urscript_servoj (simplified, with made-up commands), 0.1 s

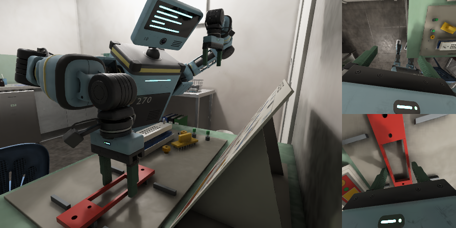R joints 134 59 -113 80 -81 81 -87, 562 -453 34, 1 0 -100, -96 -26 -1, 67. L joints 160 41 -87 109 -50 107 -105, 370 177 322, 0 0 -100, 0 -100 0, 110. Torso joints 378. Base. Camera 898 -627 282, -69 69 -23, 70 71 2
right: servoj([2.3373, 1.0261, -1.9679, 1.3889, -1.4072, 1.4163, -1.5121])
right: rq_move(100)
left: servoj([2.7945, 0.7199, -1.5122, 1.8967, -0.8665, 1.8669, -1.8376])
left: rq_move(0)
set_torso([0.378])
set_base([0.000, 0.000, 0.0000])

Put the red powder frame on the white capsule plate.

right: rq_move(219)
